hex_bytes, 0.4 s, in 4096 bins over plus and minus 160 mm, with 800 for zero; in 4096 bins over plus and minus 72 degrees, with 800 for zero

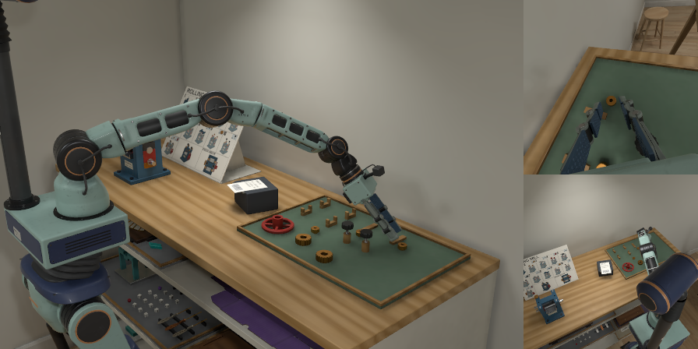R 359 766 1546, 60 77 -22, -34 -1 -94, 39. Base. Camera 830, 0 36 93, 100 1 0

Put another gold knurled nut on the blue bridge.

7FB8009AA7FC808803B85800800800
